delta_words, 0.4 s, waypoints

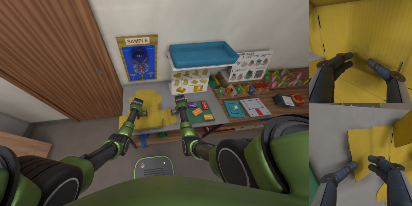R 195 889 449, -31 95 -4, -94 -31 -13, 23, tips 0 -15 143, 12 26 146, -12 26 146. L -109 919 446, 39 92 7, -91 40 -11, 32, tips 0 23 143, 12 -25 147, -12 -25 147. Base. Head -6 57. Camera 1725, 0 84 54, 100 0 0

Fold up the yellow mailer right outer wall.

R left 19 down 31 away 4 tipaway 1 tipright 3 open 12t500489502i500500500m500500500 L left 1 down 18 near 6 tipnear 1 tipright 1 open 34t500534503i500500500m500500500 B500500500 E501500
